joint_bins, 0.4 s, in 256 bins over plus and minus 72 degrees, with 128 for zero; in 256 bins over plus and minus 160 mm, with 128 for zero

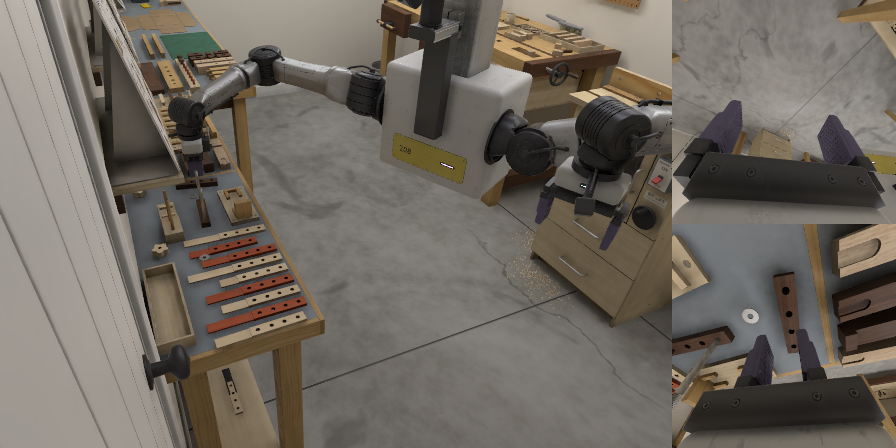R joints 106 92 -114 103 -92 83 -134, 381 -578 64, 0 0 -100, -57 -82 0, 32. L joints 10 114 12 123 122 -94 35, 322 410 316, 0 0 -100, 0 -100 0, 94. Torso joints 359. Base. Camera 1080 531 784, -62 -52 -59, -65 76 2

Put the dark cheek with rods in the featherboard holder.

132 123 140 143 134 142 144 86 128 128 128 128 128 128 128 255 128 128 128 128
